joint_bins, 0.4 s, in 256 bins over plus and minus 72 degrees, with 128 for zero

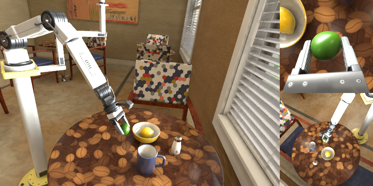R joints -28 65 78 -147 -3 -35, 670 301 858, 49 29 -82, 50 -87 0, 48. Camera 1173 -41 1308, -70 58 -41, 61 79 7

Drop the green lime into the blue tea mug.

135 146 88 127 112 109 160
